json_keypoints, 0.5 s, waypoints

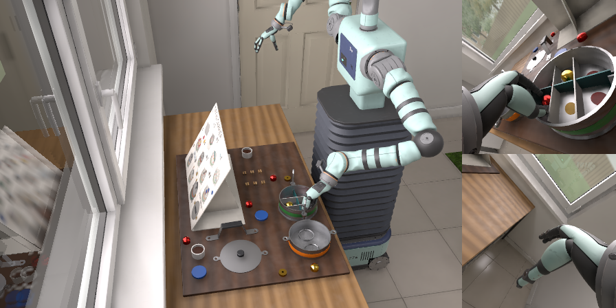R 333 -416 1059, 0 0 -100, 100 0 0, 81, tips 13 -10 103, 18 89 104, 3 90 105. L 365 483 844, 21 6 -98, -80 -56 -20, 14, tips 12 -21 105, 13 -58 105, 6 -37 59. Base. Camera 742 1561 1954, -8 -79 -61, -99 14 -4
{"right": {"points": [332.9, -416.7, 1178.7, 282.3, -416.5, 1058.9, 382.9, -416.4, 1058.6], "thumb": [12.6, -10.3, 103.3], "index": [17.8, 89.0, 104.3], "middle": [3.4, 89.6, 105.3]}, "left": {"points": [339.8, 476.2, 961.1, 350.9, 473.5, 840.4, 378.6, 492.7, 847.4], "thumb": [12.4, -20.6, 104.7], "index": [12.6, -58.4, 105.4], "middle": [5.6, -36.7, 58.9]}, "base": [0.0, 0.0, 0.000]}

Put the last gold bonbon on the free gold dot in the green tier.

{"right": {"points": [332.7, -416.9, 1178.7, 282.1, -416.6, 1058.9, 382.7, -416.6, 1058.6]}, "left": {"points": [339.8, 475.7, 976.2, 350.9, 472.9, 855.6, 378.7, 492.1, 862.6], "thumb": [12.4, -20.4, 104.7], "index": [12.6, -57.8, 105.2], "middle": [5.6, -36.6, 61.4]}, "base": [0.0, 0.1, 0.000]}
